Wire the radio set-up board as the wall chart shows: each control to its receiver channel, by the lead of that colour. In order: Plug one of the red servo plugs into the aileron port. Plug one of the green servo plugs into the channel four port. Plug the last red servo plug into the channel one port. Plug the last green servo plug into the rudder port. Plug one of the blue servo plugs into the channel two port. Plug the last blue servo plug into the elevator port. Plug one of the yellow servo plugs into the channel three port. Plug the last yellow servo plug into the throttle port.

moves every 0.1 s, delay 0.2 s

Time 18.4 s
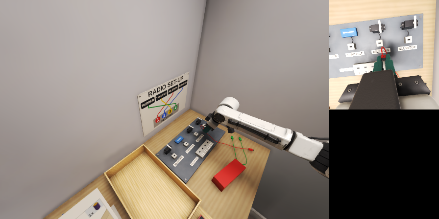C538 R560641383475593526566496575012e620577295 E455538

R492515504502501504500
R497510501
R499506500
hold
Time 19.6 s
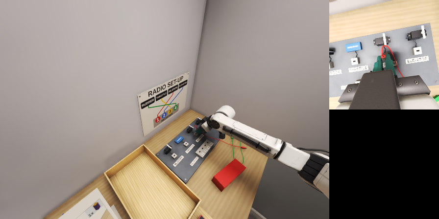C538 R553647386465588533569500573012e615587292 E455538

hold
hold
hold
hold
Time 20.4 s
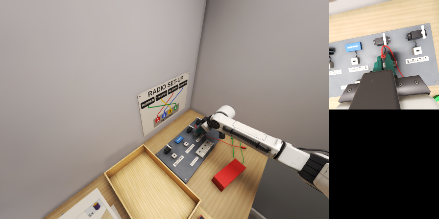C538 R553647386465588533569500573012e615587292 E455538

hold
hold
hold
hold
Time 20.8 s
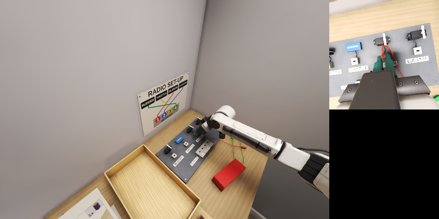C538 R553647386465588533569500573012e615587292 E455538

hold
hold
hold
hold
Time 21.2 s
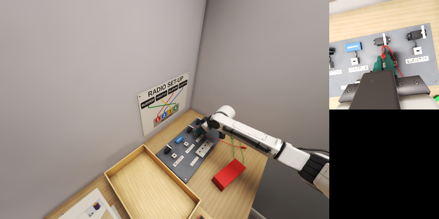C538 R553647386465588533569500573012e615587292 E455538

hold
hold
R500504499
R500508499
R501509499
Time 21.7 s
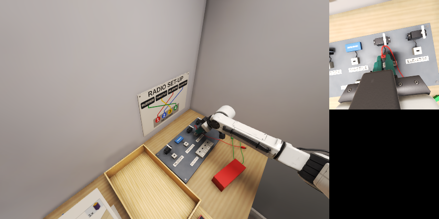C538 R553647386465588533569500573012e615587292 E455538

R501506500
R500504500
R499503500
R500503500
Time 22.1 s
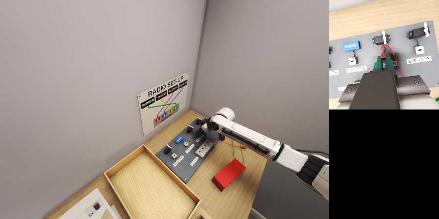C538 R554651386465588533569500573012e614588291 E455538

R500502499
R500502497
hold
R501502500
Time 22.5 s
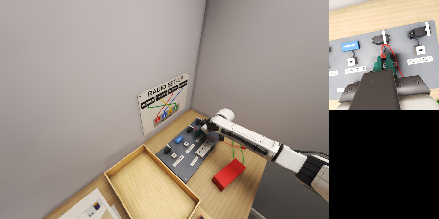C538 R553652386465588533569500573012e614589291 E455538

R501502503
R500503501
R500504498
R500505497
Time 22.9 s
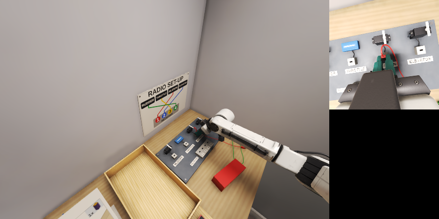C538 R553652386465588533569500573012e614589291 E455538

R500506498
R500508498
R500508498
hold
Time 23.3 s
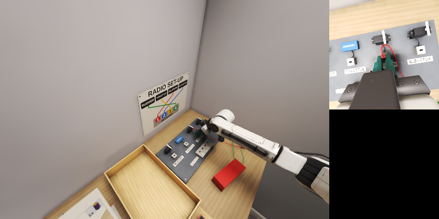C538 R553652386465587534569500572012e613590291 E455538

hold
hold
R500502499
R500501499499500499510
R500501499499500499509
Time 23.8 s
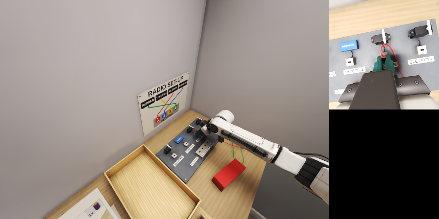C538 R553653386465587534569500572012e613590291 E455538

hold
hold
hold
hold
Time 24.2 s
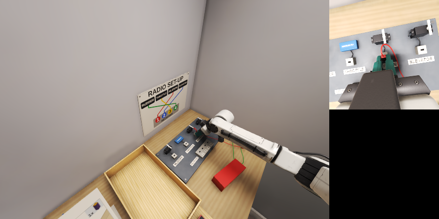C538 R553654386465588534569500572018e613590291 E455538

R501498500
R502491499
R503484498
R504476497e511489499
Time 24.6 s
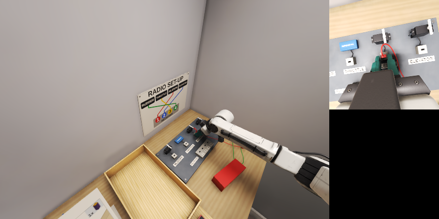C538 R554653385465588533569500573021e613590291 E455538

R504470496500499500500e514485500
R505462496500498499500
R506456496501495496500
R512454495503487488500
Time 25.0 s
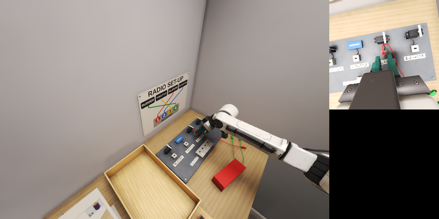C538 R556640384466588533568499573021e619584291 E455538

R517458495505478481503
R521469495506474477500e517455512
R523481496506474476506e514461508
R526491496507474476500e512468503
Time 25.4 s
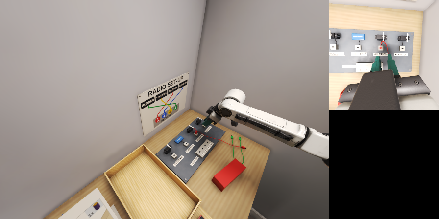C538 R562623382479592532543479588021e626568295 E455538

R528499495506474477500
R530506495506474477500
R530511496507474476504
R531514496507474476500
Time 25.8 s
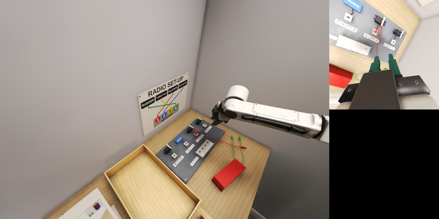C538 R572621381496593536503464593027e630558295 E455538

R532517496507474476500
R532520496507474477500
R532522496507475477500
R532523496507475477500
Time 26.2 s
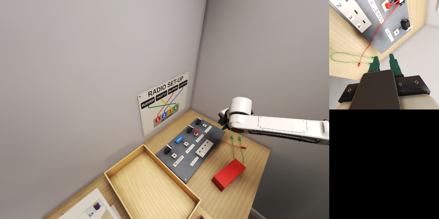C538 R587629379513586549450463578031e635553290 E455538

R531524496507474476500
R531524497507474476500e506513480
R529523497507475477500e505527470
R522520497506478481500e503530469
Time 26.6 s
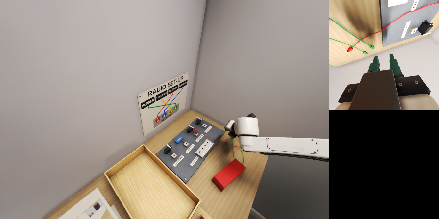C538 R601639378520574564415481549031e638556283 E455538

R516516497504483485500e501522477
R511513498503490491500e499516485
R507511499502496496500e498515488
R504507500e497514491
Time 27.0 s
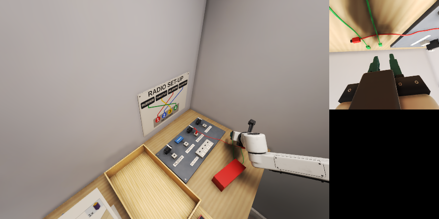C538 R609647377518565574403499524031e639565274 E455538

R502503500500500500500e498510493
Re499505495
R500500500
hold
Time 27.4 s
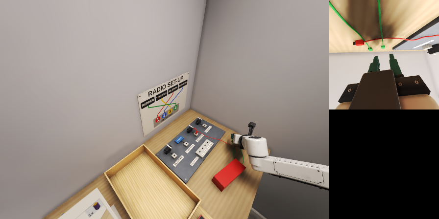C538 R610649376518565574403500523031e638570271 E455538

hold
hold
R501502506499501500500
R503505513499503500493
R505511518497506501500
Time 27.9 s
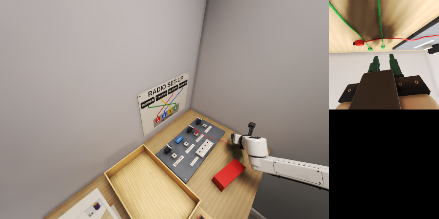C538 R610649378518565574403500524031e637570272 E455538

R506517518495509502500
R504518514496507501500
R502516507
R501512502500501500500
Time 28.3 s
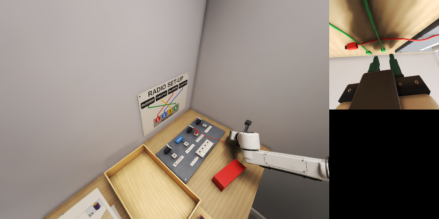C538 R612655385524569568406500533024e632572281 E455538

R500509500
R500505500
R499502500
R500501500
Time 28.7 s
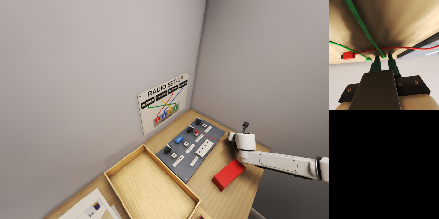C538 R612659385525569568406500534024e630575281 E455538

R500501500500500500476
hold
hold
hold
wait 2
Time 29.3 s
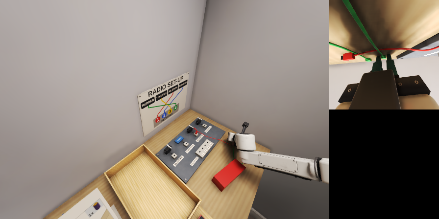C538 R612659385525569568406500534012e630575281 E455538

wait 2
R498490499499501501500
R496479498499503503500
R491474496498510510500
R486477494496517518500
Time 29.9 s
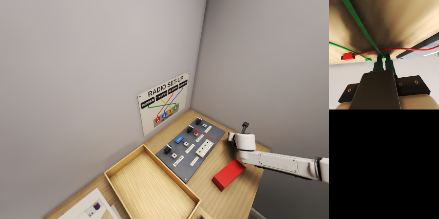C538 R611658385524569568406499535012e631574281 E455538

R481480492495521523500
R479484490494523525500
R477487490494525526500
R475489491493525527500
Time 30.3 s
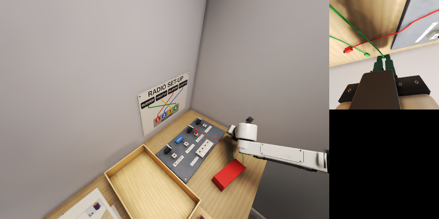C538 R605647382520579557421478558012e634568281 E455538

R474490491493525527500
R475491490494525526500
R475492490494525526500
R475492491494524527500
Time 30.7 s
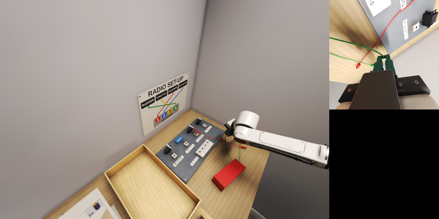C538 R594643378505590544461461583012e633572279 E455538

R474493492494524527500
R474495492494525527500
R474496492494525526500
R475497493494524526500
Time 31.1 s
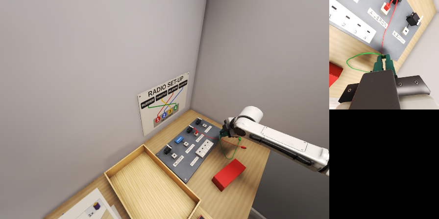C538 R583640374484591537509464593012e630581274 E455538

R475499494495524527500
R477503494495524526500
R481508495495520522500
R486513497496515516500
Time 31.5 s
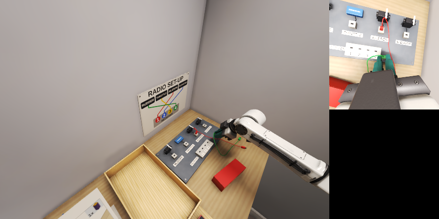C538 R573639371463584539553484584012e623594266 E455538

R491514498498508509500
R496514498
R499509499
R499505500
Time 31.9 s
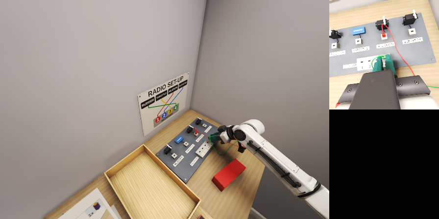C538 R568644369454578543568500573012e617601261 E455538

hold
hold
hold
hold
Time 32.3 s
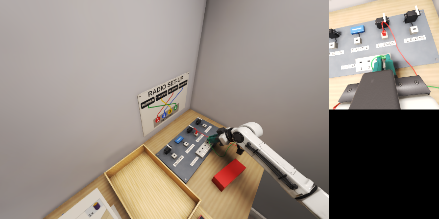C538 R567646369454578543568500573012e616602261 E455538

hold
R501504500499500498500
R501508499497501497500
R501508499
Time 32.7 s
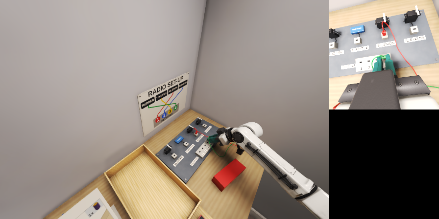C538 R567647369454578543568500573012e616602261 E455538

R501506500499500499500
R500504500
R500503500
R500503500
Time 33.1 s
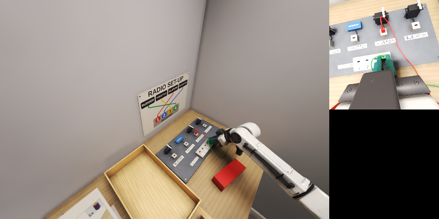C538 R568650369457580541569500573012e615602262 E455538

hold
R500501498
R500502497
R500502500
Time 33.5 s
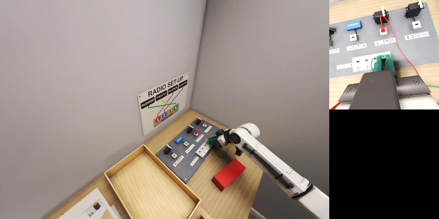C538 R568651369457580541569500573012e615602262 E455538

R499502504
R499504502
R500505498
R500505497
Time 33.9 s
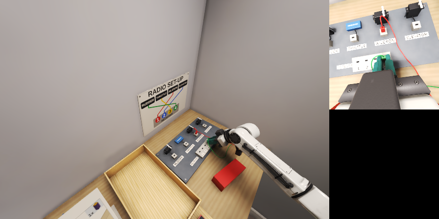C538 R568651369456580541569500573012e615602262 E455538

R500506497499500499500
R501507498
R501507498
R501507498
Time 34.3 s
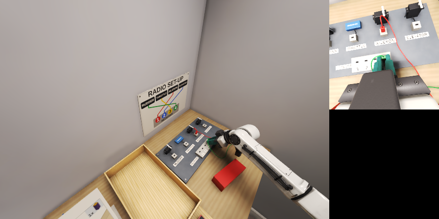C538 R567652369456579543569499572012e614603261 E455538

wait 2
R500502499
R500501499498500499510
R500501499499500499509
hold
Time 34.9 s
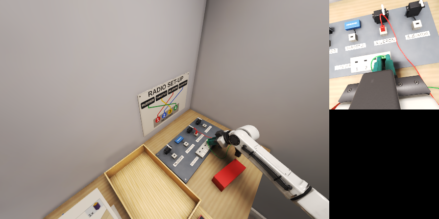C538 R567652369456580542569500572012e614603262 E455538

hold
hold
hold
R500499500
